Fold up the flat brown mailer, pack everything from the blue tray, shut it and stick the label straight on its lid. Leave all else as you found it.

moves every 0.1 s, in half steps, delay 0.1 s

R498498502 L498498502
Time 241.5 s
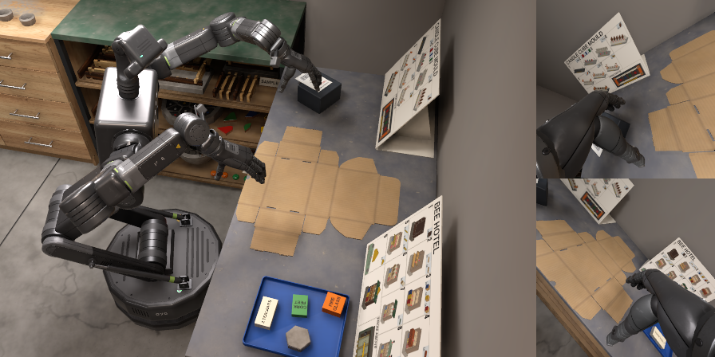C549 R473762485500600500600500509096t515488623i521606624m504606625r487607622l472604602e389733436 L518765582500600500400500491096t515512623i521394624m504394625r487393622l472396602e456748643

R496490501 L496490501e503506494
R494476501500500498500e499484496 L494474501500500498500e504506487
R493458503e497464495 L493456503e502498480
R493446503e496448499 L493444503e498486475
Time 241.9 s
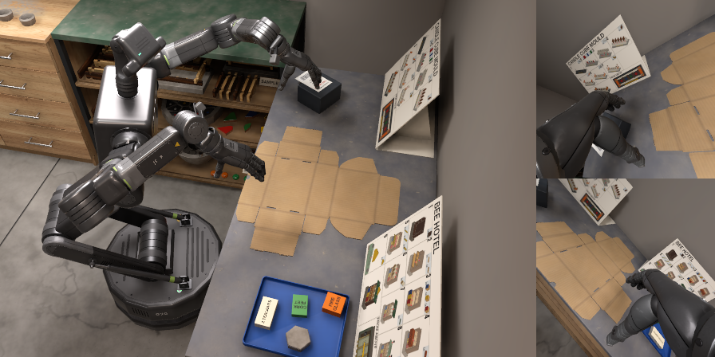C549 R473757485500600500600500509096t515488623i521606624m504606625r487607622l472604602e388729435 L517759582501600500400501491096t515512623i521394624m504394625r487393622l472396602e457748640

R495442503e497444504 L496444501e499484471
R500448502e497446504 L500448502e497482471
R502458502e500452502 L502460502e496482477
R502460502e500454500 L502464502e496484477
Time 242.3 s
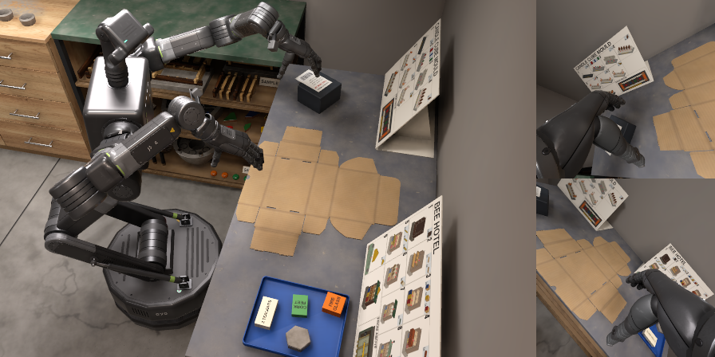C549 R472747485500600500600500509096t515488623i521606624m504606625r487607622l472604602e388720436 L517750582501600500400501491096t515512623i521394624m504394625r487393622l472396602e456745636

R502466502e500456498 L502470502e496488479
R502480502500500500500e503468496 L502484502e500500480
Re504486499 L502496502500500502500e501510484
L500502502500500502500e501510492
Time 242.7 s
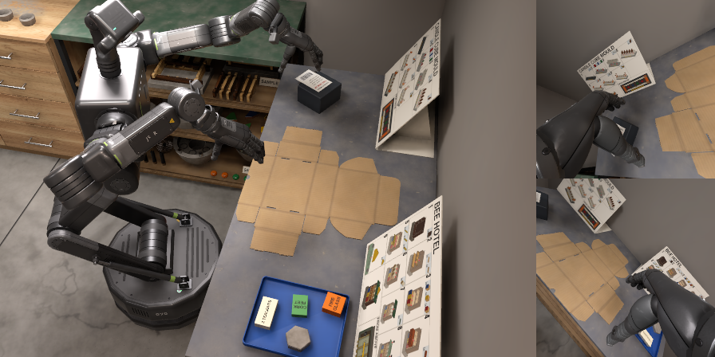C549 R473742485500600500600500509096t515488623i521606624m504606625r487607622l472604602e388711436 L518745582500600500400500491096t515512623i521394624m504394625r487393622l472396602e456743632

R500498502500500500500 Le501504496
hold
hold
B497500496
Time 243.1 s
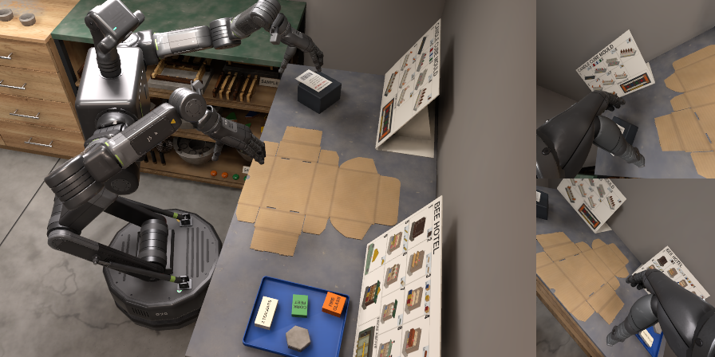C549 R473742485500600500600500509096t515488623i521606624m504606625r487607622l472604602e388711436 L518746582500600500400500491096t515512623i521394624m504394625r487393622l472396602e456744631

B490498483
B479497465
B469496450
B462495440
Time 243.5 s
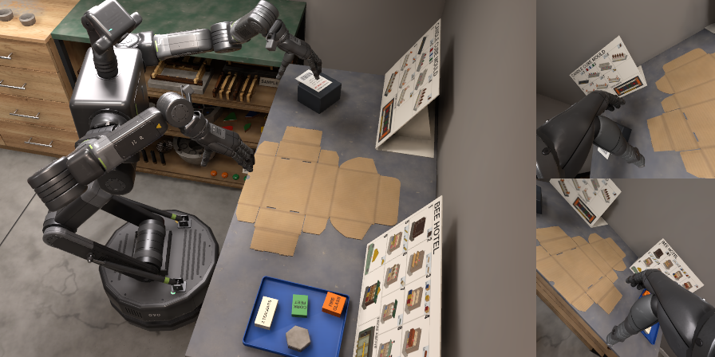C549 R463743477499600500600501502096t515488623i521606624m504606625r487607622l472604602e377711434 L514746571499600500400499498096t515512623i521394624m504394625r487393622l472396602e455744625

B460495436
B462495439
B467496446
B476497460
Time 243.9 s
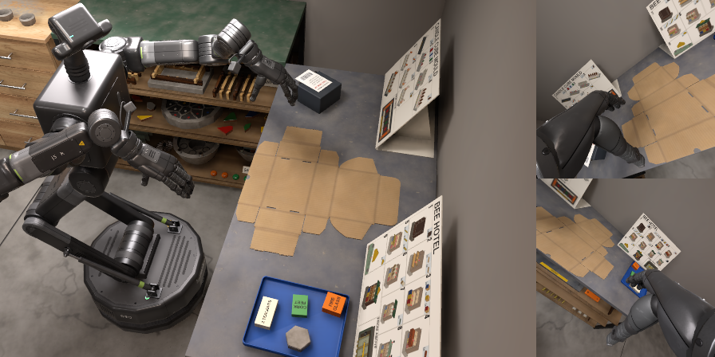C549 R427742458500600501599500483096t515488623i521606624m504606625r487607622l472604602e337711432 L494745541500600500401500517096t515512623i521394624m504394625r487393622l472396602e449744606

B486498476
hold
hold
hold
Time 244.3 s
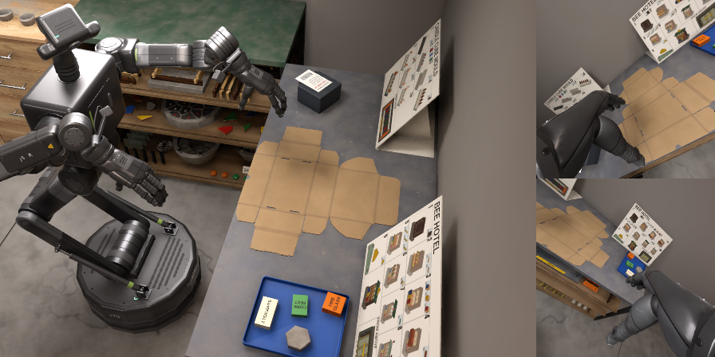C549 R417742454500600500597500478096t515488623i521606624m504606625r487607622l472604602e320710434 L489745533500600500403500522096t515512623i521394624m504394625r487393622l472396602e446744598

hold
hold
hold
hold
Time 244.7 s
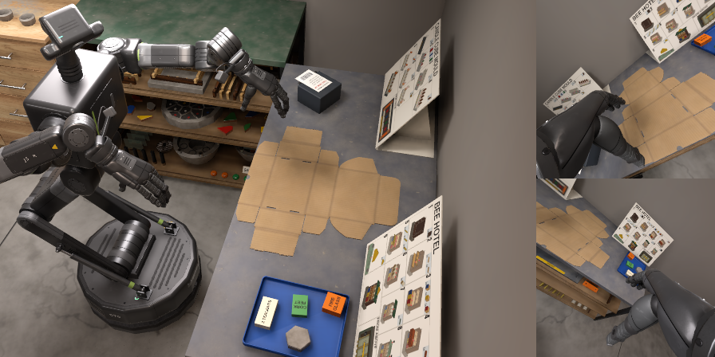C549 R417742454500600501597500478096t515488623i521606624m504606625r487607622l472604602e320711434 L489745533500600500403500522096t515512623i521394624m504394625r487393622l472396602e446744598

hold
hold
hold
hold
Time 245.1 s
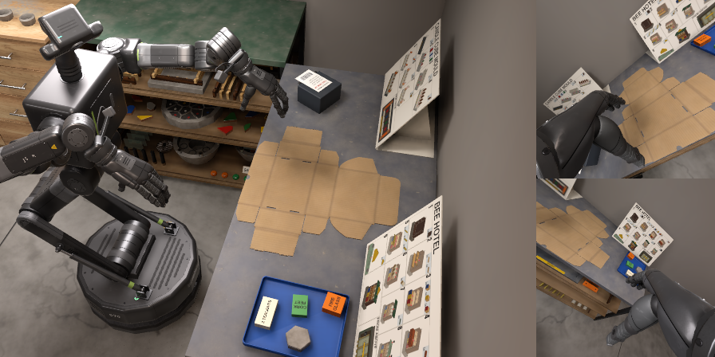C549 R417742454500600501597500478096t515488623i521606624m504606625r487607622l472604602e320711434 L489745533500600500403500522096t515512623i521394624m504394625r487393622l472396602e446744598

R498496500
R499496492502502498500
R502494478505506495500
R503494464508508491500
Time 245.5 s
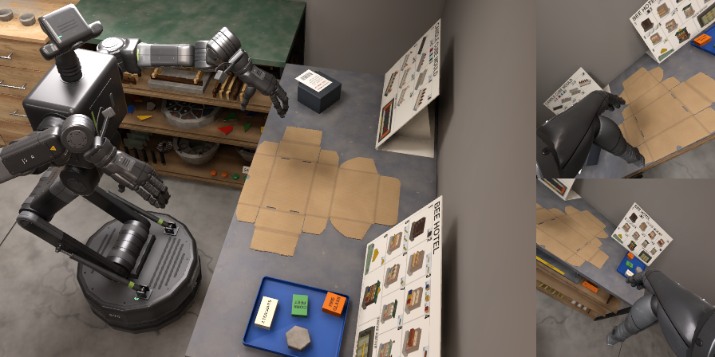C549 R417742452502600502597499476096t515488623i521606624m504606625r487607622l472604602e320713433 L489745533500600500402500522096t515512623i521394624m504394625r487393622l472396602e446744598

R503496452512510490500
R505498440514514488500
R507504428516516489500e496558477
R510514423519516487500e498566477
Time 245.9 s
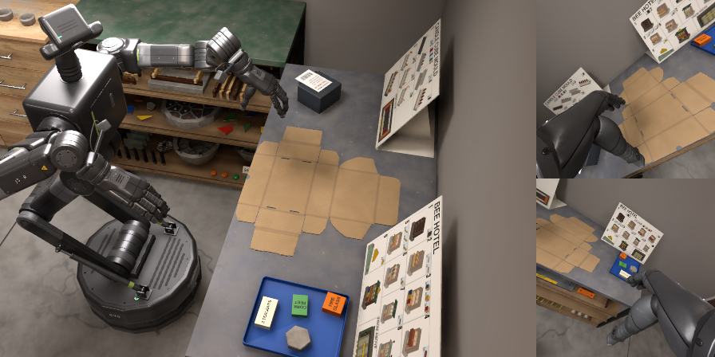C549 R419742441509599511595495468096t515488623i521606624m504606625r487607622l472604602e319721430 L489745533500600500403500522096t515512623i521394624m504394625r487393622l472396602e446744598

R515526417523516488500e505578474
R521540416524516490500e519588473
R529554420524514492500e531592475
R539570432523512494500e543592477
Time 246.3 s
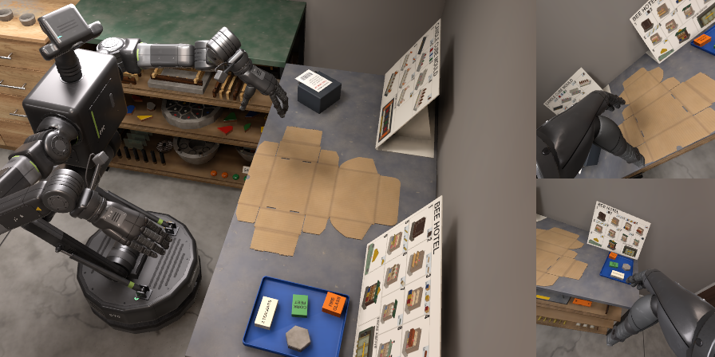C549 R423749424519595526590494456096t515488623i521606624m504606625r487607622l472604602e320736424 L489745533500600500403500522096t515512623i521394624m504394625r487393622l472396602e446744598

R552580447523510496500e556594484
R568592464522506500500e575590489
R582596485522502504500e586580497
R594596509517496507500e601568504
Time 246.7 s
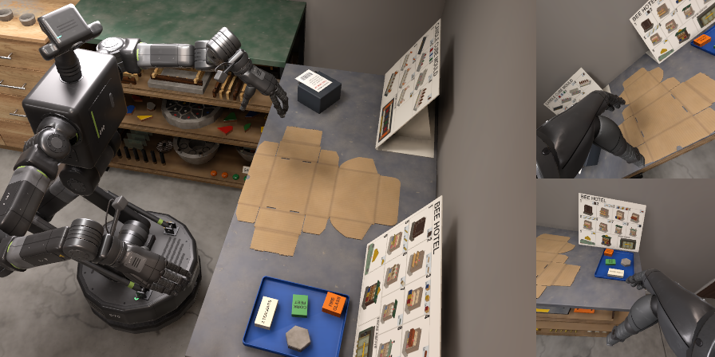C549 R435767414522588541587501451096t515488623i521606624m504606625r487607622l472604602e332756421 L489745533500600500403500522096t515512623i521394624m504394625r487393622l472396602e446744599

R604592531512492510500e609556514
R612582553506490511500e618542522
R615570570500488512500e621528530
R613556584494484513500e623514539
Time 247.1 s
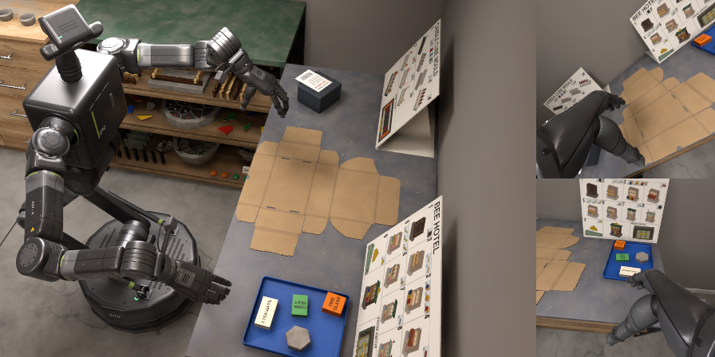C549 R458786421512586550589512457096t515488623i521606624m504606625r487607622l472604602e355768423 L489746533500600500402500522096t515512623i521394624m504394625r487393622l472396602e446744599

R607538591490482512500e620498546
R600524596484482511500e613484551
R591510594478482510500e604474556
R581498590474482507500e597464558
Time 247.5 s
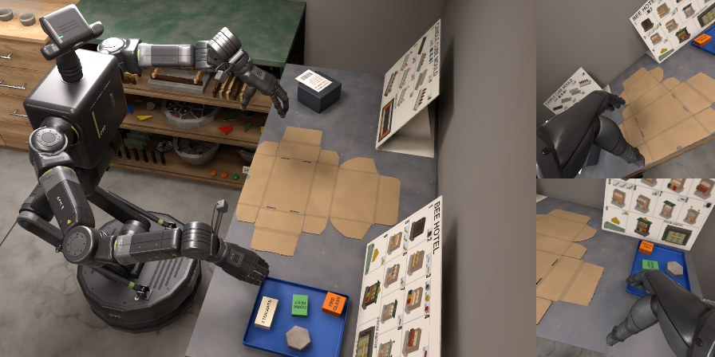C549 R480794440497590543593518468096t515488623i521606624m504606625r487607622l472604602e380769433 L489745533500600500402500522096t515512623i521394624m504394625r487393622l472396602e446744599

R569486580474484507500e585460560
R558478572473486505500e572458560
R550474562471488503500e563460558
R543468555473492501500e551460554
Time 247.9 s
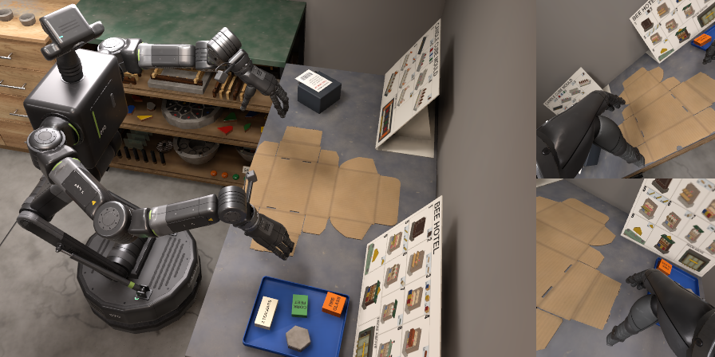C549 R494792455488596524595518476096t515488623i521606624m504606625r487607622l472604602e398761445 L489745533500600500403500522096t515512623i521394624m504394625r487393622l472396602e446744598

R532470545477494502500e540464548
R526470535480494500500e535468543
R518474526484496499500e522476533
R511480518488496498500e514482521
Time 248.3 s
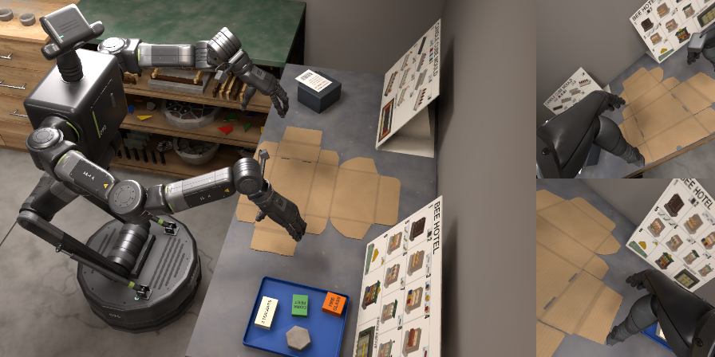C549 R501786463486599507596515478096t515488623i521606624m504606625r487607622l472604602e407753455 L489745533500600500403500522096t515512623i521394624m504394625r487393622l472396602e446744598

R504488511494498499500
hold
hold
hold
hold
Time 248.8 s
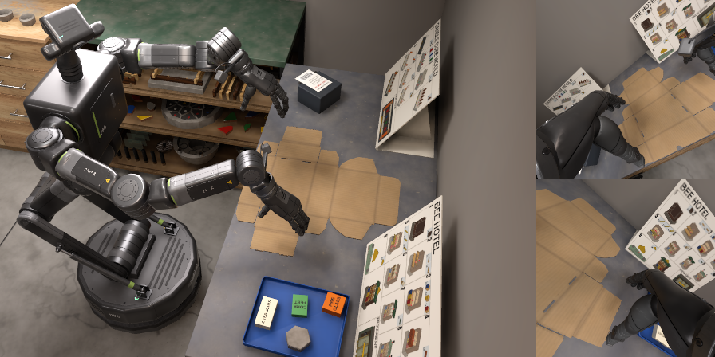C549 R502785464486599503597514478096t515488623i521606624m504606625r487607622l472604602e409750458 L489745533500600500403500522096t515512623i521394624m504394625r487393622l472396602e446744598

hold
R495496505
hold
hold
hold
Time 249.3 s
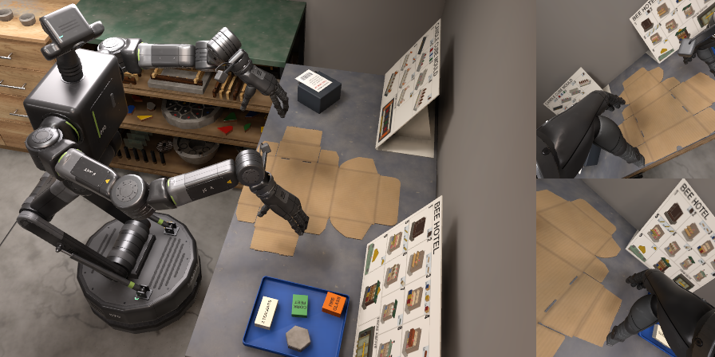C549 R502784465487599504597514478096t515488623i521606624m504606625r487607622l472604602e409750457 L489745533500600500403500522096t515512623i521394624m504394625r487393622l472396602e446744598

R509522504500500502500t500505501i500495501m500494500r500495500l500496502 L520526522500500502500t500495501i500505501m500506500r500506500l500504502e505502529
R521546506499500504500t500511501i500489501m500489500r500489500l500492504 L543552542501500504500t500489501i500511501m500511500r500511500l500508504e506506556
R526562511499500506500t500511501i500488501m500488500r500488500l500492504 L557568555501500506500t500489501i500512501m500512500r500512500l500508504e506518556
R524560511t500511500i500489500m500489500r500488500 L555566553501500506500t500489500i500511500m500511500r500511500e505524540
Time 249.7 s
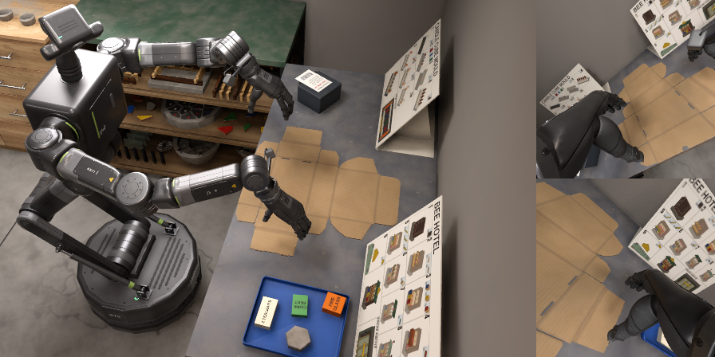C549 R505791465484599504596516478087t515496624i521597626m504598625r488599622l472599605e411752461 L495753538498600501403498522087t515504624i521403626m504402625r488401622l472401605e446745604

R513566504500500502500t500509501i500497500m500498500r500494500l501495502 L552566550501500506500t500491501i500503500m500502500r500506500l501505502
R502558500t500502500m500499500r500499500l501495502 L552562548501500506500t500498500m500501500r500501500l501505502
R496536501t500505500i500498500m500499500r500499500 L552564548501500506500t500495500i500502500m500501500r500502500
R496512501t500514500i500492501m500494500 L552564548501500504500t500486500i500508501m500506500
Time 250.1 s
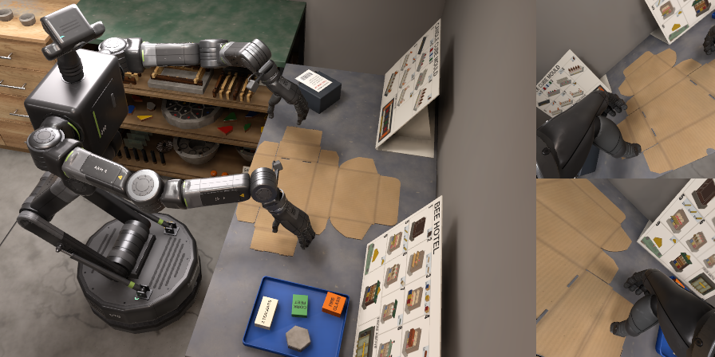C549 R508804466483598504596518478073t515504625i521592626m504593625r488592622l473592608e414757467 L507767548492600502403492522073t515496625i521408626m504407625r488408622l473408608e447751612

Rt500499500i500501500m500499500 L552564550501500504500t500501500i500499500m500501500r500502500
Rt500496500i500501500m500499500 L554564551501500506500t500504500i500499500m500501500
L554564549501500506500
Rm500499500 L553566546501500504500
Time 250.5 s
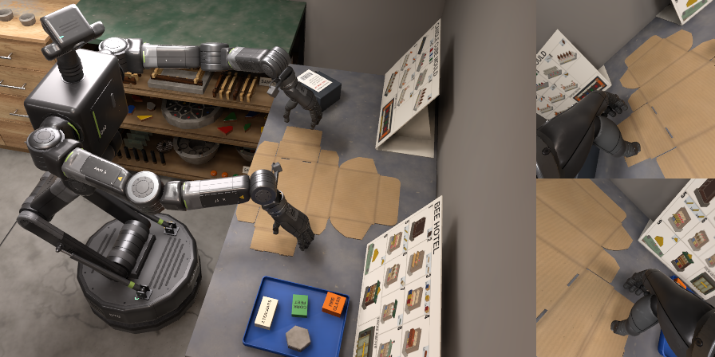C549 R508805466483598503596517478069t515506625i521590626m504590625r488590622l473591608e414758467 L519781559488599503403487522069t515494625i521410626m504410625r488410622l473409608e447756614

L550566548501498504500
L550566548501498504500
L538576537
L520580524502500502500
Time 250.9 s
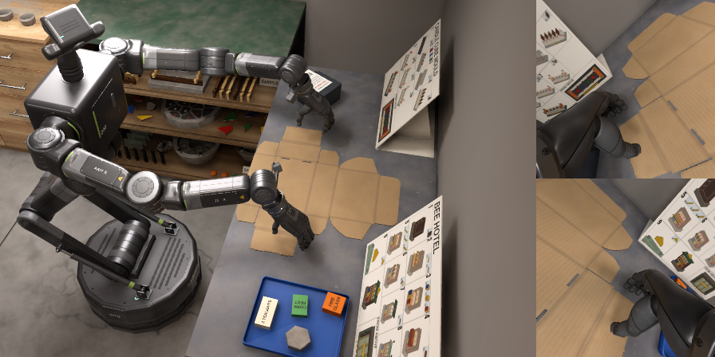C549 R508805466483598503596517478070t515504625i521590626m504589625r488590622l473591608e414758467 L530796568483599503404483522070t515495625i521410626m504410625r488410622l473409608e447758611

R496504501 L506558511
R496510501 L500528502
R496514499 L498516502
R498512500 L496512501
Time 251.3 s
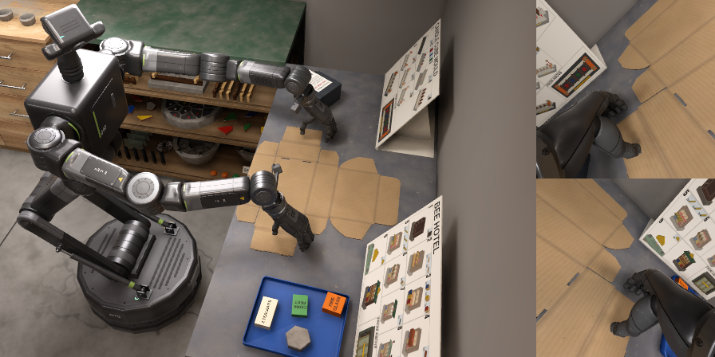C549 R508807466483598503596517478070t515504625i521590626m504589625r488590622l473591608e414759467 L532807570482598504404482522070t515496625i521410626m504410625r488410622l473409608e446762608

R498508502 L496508501
L496508501500500500500
hold
hold
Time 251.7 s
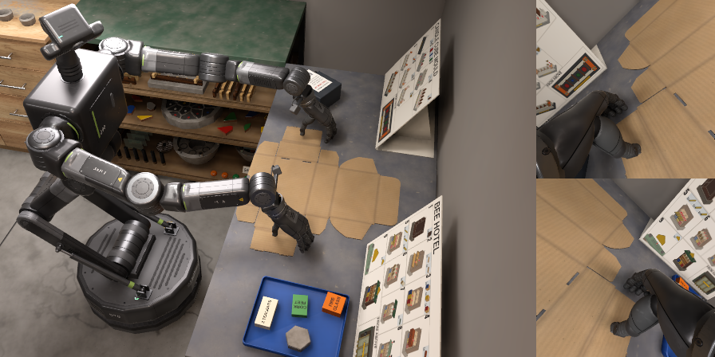C549 R508807466484599503596516478070t515504625i521589626m504589625r488590622l473591608e414759467 L532807570484599504404484522070t515496625i521411626m504410625r488410622l473409608e446763609

R487502504 L487504504i500500499
R476500508 L474502507
R455500510i501499500 L453500512m500501500
R436500515 L436500515
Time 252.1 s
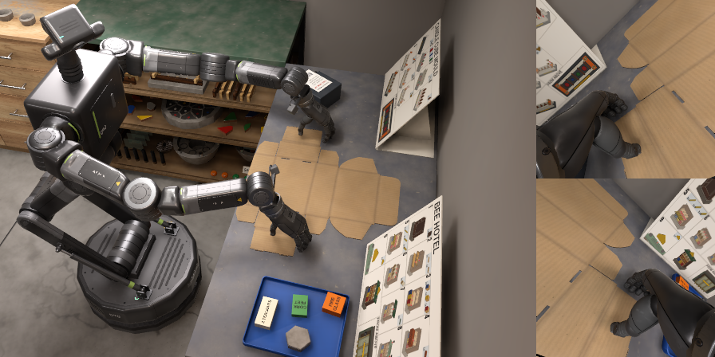C549 R506807467484599503596516478071t515504625i521591626m504589625r488590622l473591608e412760464 L529807571484599504404484522070t515496625i521411625m504409625r488410622l473409608e446766613

R426500515i501497500 L428500517i500500501
R426500515e457510445 L428500517
R430500516e458504452 L428500515
R432500516i499498500 L430502516
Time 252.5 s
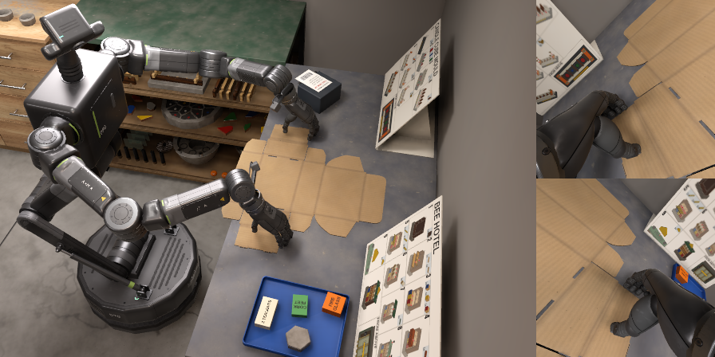C549 R491807470484599503596516478070t515504625i522590625m504589625r488590622l473591608e402764450 L516807574485599504404484522070t515496625i521410626m504410625r488410622l473409608e443773628

R432498516 L432502516
R436498515 L434502516
R460500509 L455502510
R485500503 Lm500501501
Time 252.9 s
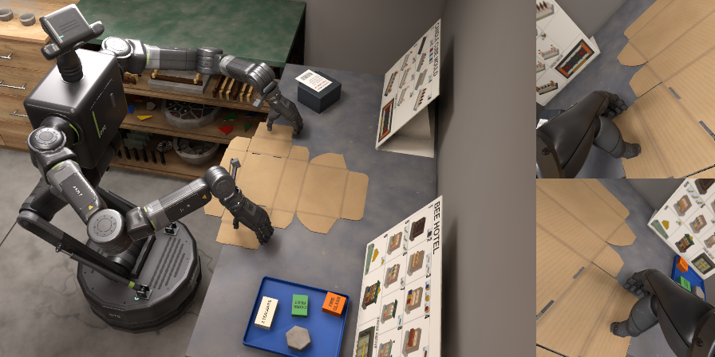C549 R478807473484599503596516478070t515504625i521589625m504589625r488590622l473591608e393765441 L502807577485599504404484522070t515496625i521410626m504411625r488410622l473409608e438777639

Li501502500
hold
R496496499 L498494502
R490486500501490496500i500501500 L502458500500500500500e509474498
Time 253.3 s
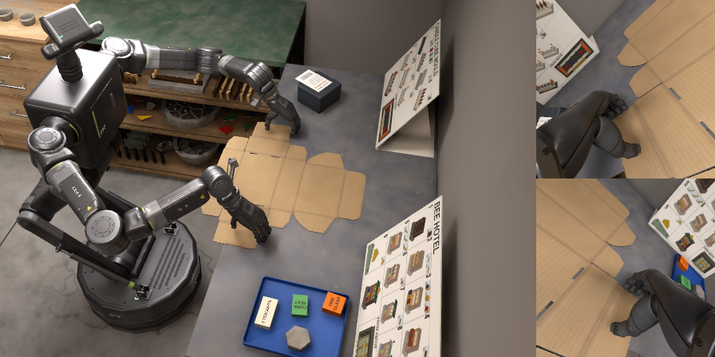C549 R477807473483599503596517478069t515504625i521588625m504589625r488590622l473591608e392766440 L502807577484599504404483522069t515496625i522411626m504412626r488410622l473409608e438778640

R482478501499480492500 L511418496499502494500
R472480499500474488500i500501500 L522396492496502487500i499499500
R465494500500470488500 L528402489493504480500m500499499
R463502501501470486500 L537404488492504476500
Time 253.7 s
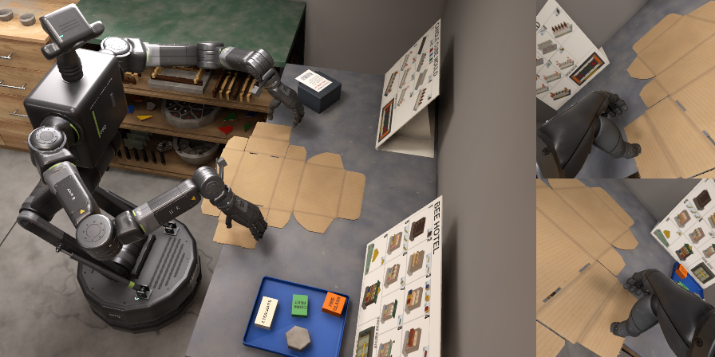C549 R474805473489599501599511492069t515504625i521589625m504589625r488590622l473591608e387765437 L506792576490599502403490523069t515496625i521411626m504411626r488410622l473409608e440771638

R463502501501470486500 L539408489493504474500
R463502501501468486500 L539408489493504472500
R467504502500470488500 L539412489495504473500
R477510502499482492500 L539412485493504474500
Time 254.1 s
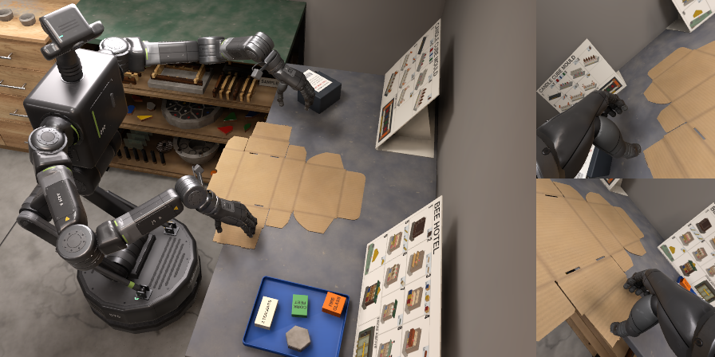C549 R467806473499600500599501515070t515504625i521589625m504589625r488590622l473591608e376767430 L515773573509600497404509526070t515496625i521411626m504411625r488410622l473409608e442764636

R490514500 L542414479493504474500e510462477
R498516500 L542418469492504476500
R500516500500500498500 L540422457494506477500
R496510501497500485500 L539432440495506481500
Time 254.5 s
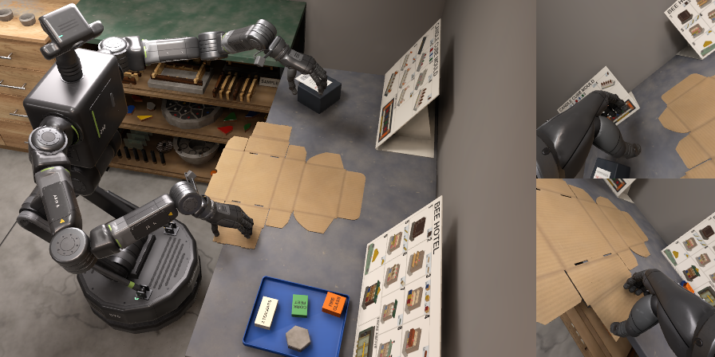C549 R465808473502600500598498520070t515504625i521589625m504589625r488590622l473591608e372768429 L525755567526596491408527528070t515496625i521411626m504411625r488410622l473409608e445756630

R489508502493500472500 L538440428495506483500
R489506502492500466500t500502500 L536448417495504485500
R489508502492500466500m500502501 L533456410494504487500
R489508502492500464500 L526466403496504489500
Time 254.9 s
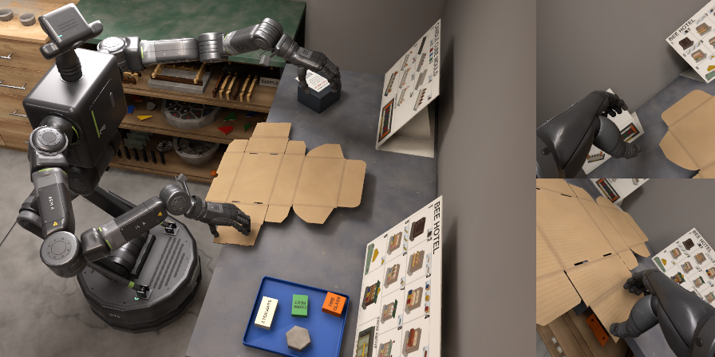C549 R465808473521598495596480521071t515503624i521589625m504588625r488590622l473591608e366770427 L533743552536592487413538531070t515496625i521411626m504411625r488410622l473409608e447749616

R489508502492500464500t500503500e459516492 L518478400498504489500
R489510502492500464500e460518495 L503496397
R492510501492500464500t500503500m500503500 L489512404499502496500
R493510503490500464500t500503500 L489514439
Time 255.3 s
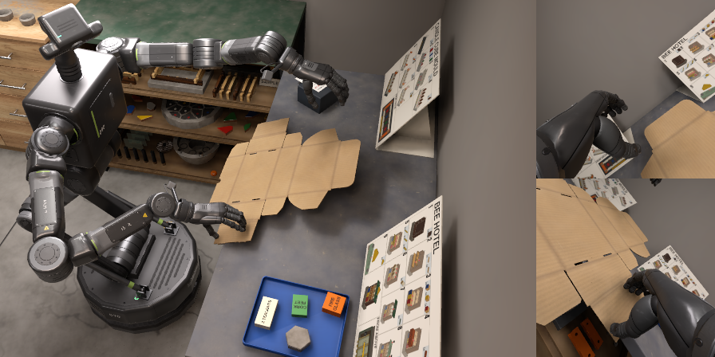C549 R463807473546588490588458523071t515503624i521589625m504589625r488590622l473591608e358773425 L535740530540590485416543533070t515496625i521411626m504411625r488410622l473409608e445741597

R495510503490500464500t500503500 L495506481
R495510503491500462500t499503500 L502500502
R498510502492500466500
R500508502496500479500
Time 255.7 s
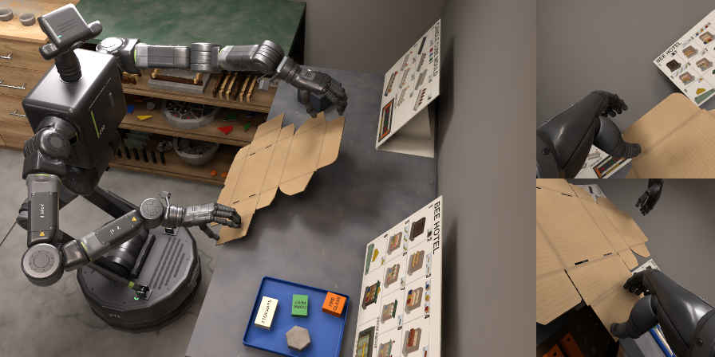C549 R462807474567573484574438526071t515504624i521589625m504590625r488590622l473591608e350780426 L534741525541590484416544533070t515496625i521411626m504411625r488410622l473409608e444742592

Rt500504501
R506506499
R508506499500500498500
Rm500501501
